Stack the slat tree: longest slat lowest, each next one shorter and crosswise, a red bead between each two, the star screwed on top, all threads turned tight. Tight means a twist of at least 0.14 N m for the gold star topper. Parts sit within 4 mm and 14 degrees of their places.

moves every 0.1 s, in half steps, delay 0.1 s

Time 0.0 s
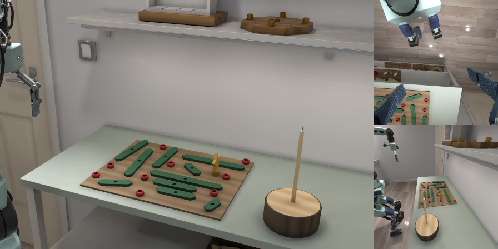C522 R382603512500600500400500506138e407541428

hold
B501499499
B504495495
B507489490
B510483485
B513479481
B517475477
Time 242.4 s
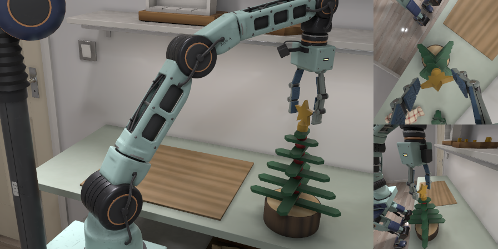C522 R577600516500600500437500578078e500556482

R500500500500390500500
R501500501500394497500
R500500500501398499460
R500498500500410500460
R500500500500428500460
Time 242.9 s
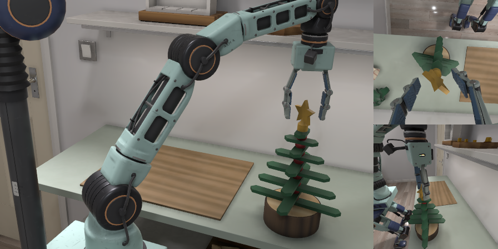C522 R577600516500600500401500490075e502556479

R500500500500458500460
R499500501500486500460
R500500503500498500460
R500500500500500500470
hold
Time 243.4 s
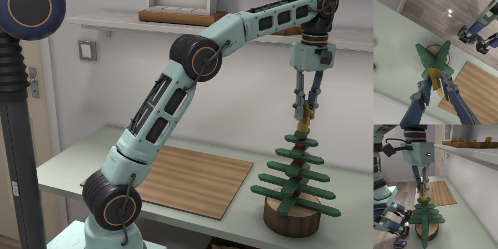C522 R577600517500600500407500464011e502556479

hold
hold
R501500499500544500500
R501500499500588500500
R501500499500604500500
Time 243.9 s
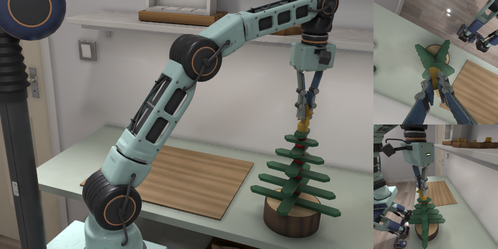C522 R577600516500600500401500486009e502556480

R500500497500602500500
R500500497499602501500
R500500497499604501500
R500500497499604501500
R500500497499604501500
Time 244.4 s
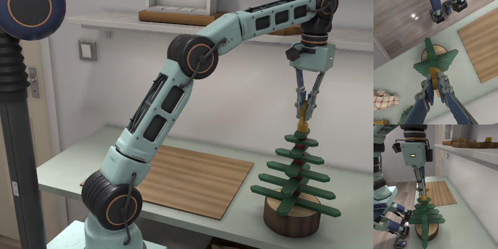C522 R577600516500600500426500567009e500556481

R500500497499604501500
R500500497499604501500
R499500499499604501500
R499500499499602501500
R499500499499604501500
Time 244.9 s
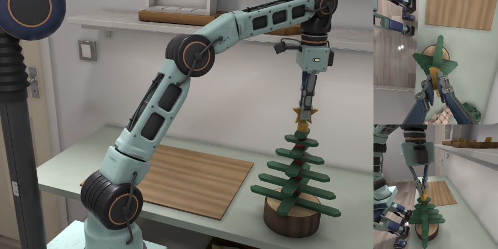C522 R577600516500600500524500597009e499556485

R500500497500602503500
R500500497500602503500
R499500499500596500540
R499500499500550500540
R499500499500494500540
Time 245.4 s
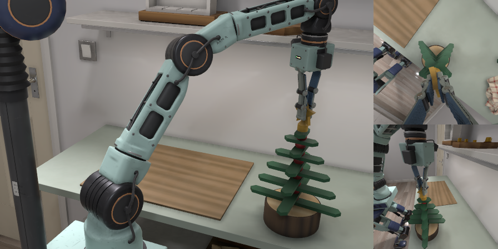C522 R577600516501600500591499541016e498556487

R500502500500456500540
R500500500500432500540
R500498500500412500529
R501500499500398500500
R500500500500392500500
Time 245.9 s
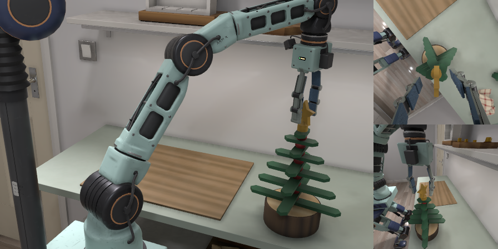C522 R577600516500600500554500584078e499556485

R500500500500390500500
R500500500500390500500
R500500500500390500500
R501500499500388500500
R501500501501390499500
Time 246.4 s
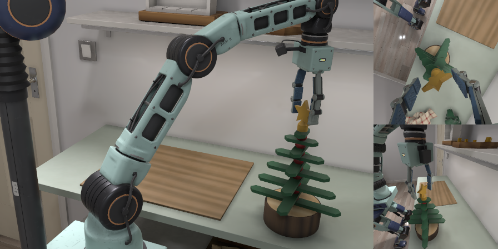C522 R577600516500600500454500589078e500556482

R501500501501392499500
R500500500499392499500
R500500500499394499500
R500500500500400500460
R500500500500410500460
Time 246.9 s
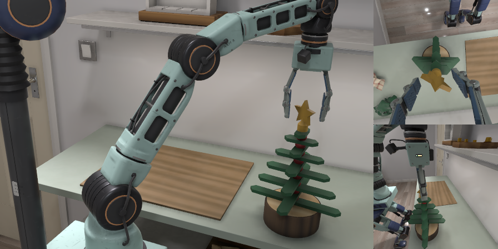C522 R577600516500600500400500507078e502556479

R500500500500426500460
R499500501500458500460
R500500500500492500460
R500500500500542500460
R500500500500584500500
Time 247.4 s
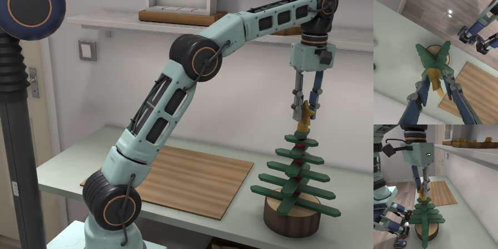C522 R577600516500600500405500469018e502556479

R500500500500602500500
R500500500500608500500
R500500500500606500500
R501500499500604500500
R501500499500604500500
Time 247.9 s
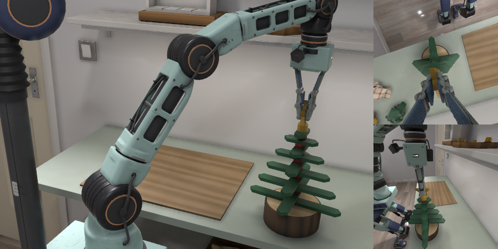C522 R577600516500600500420500560009e500555481

R501500499500606500500e494502517
R501500499500606500500
R501500499500598500500
R501500499500560500500
R501500499500522500500
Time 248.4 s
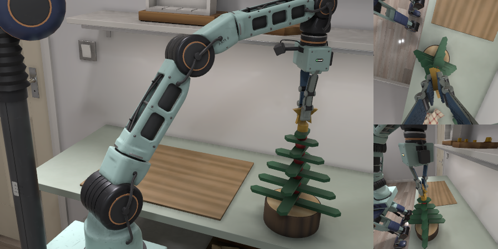C522 R577600516500600500501500600009e499556484

hold
hold
R503504497500516500500
R503506497500532500500
R503508497499540501500
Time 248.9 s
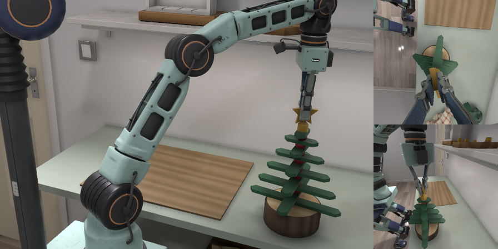C522 R577600516500600500513500599009e499556485

R503508497499544501500
R501508496500542500500
R501508496500538500500
R501508496499528501500
R501508496499520501500
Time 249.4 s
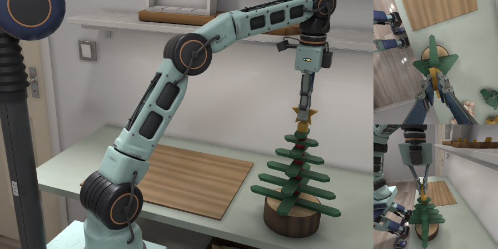C522 R577600517501600501546499589009e498556486

R501508496499512501500
hold
hold
R501500499500500500500
hold
hold
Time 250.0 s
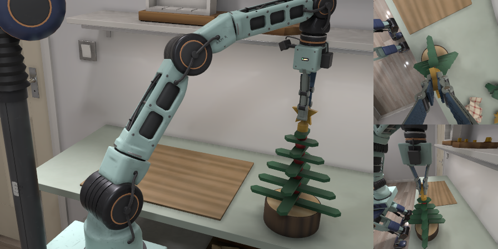C522 R577600517501600500554499584009e498556486

hold
R501500499500500500540
hold
hold
hold
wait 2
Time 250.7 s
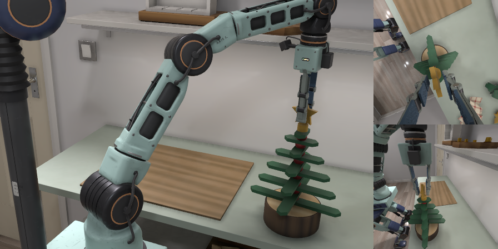C522 R577600516501600500554499584042e498556486

R499500501
R490500504
R480500508499500501500
R462490521
R442480532
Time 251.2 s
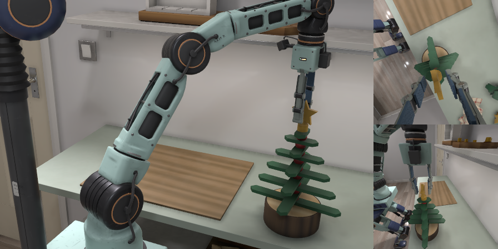C522 R574600518500600500554500584049e495554486

R426478513
R423482478
R430486445
R437490427
R442494420
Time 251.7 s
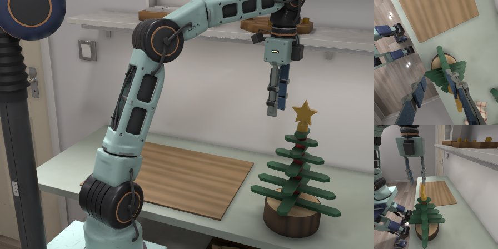C522 R556596516501600500554500584049e480546477

R443494419
R442492417
R442494420
R446494424
R452494430499502501500
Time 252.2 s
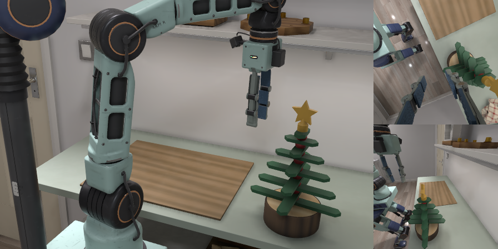C522 R540595493501600501554499584049e462540455

R461496446
R475498466
R490500484
hold
R500500500
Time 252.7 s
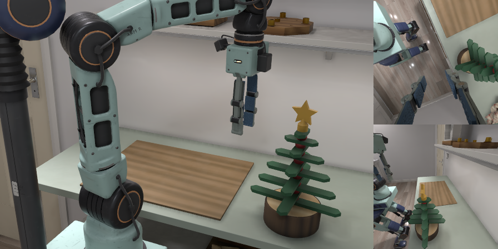C522 R531594481500600500554500584049e454541443

hold
hold
hold
hold
hold
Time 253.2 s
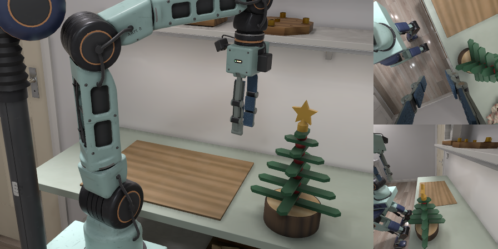C522 R531594481500600500554500584049e454541443

hold
hold
hold
hold
hold
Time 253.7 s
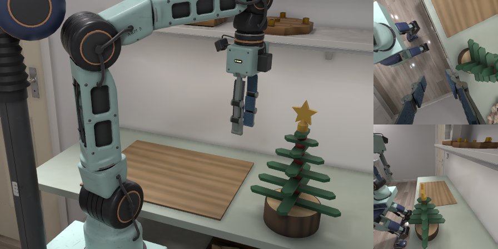C522 R531594481500600500554500584049e454541443

done
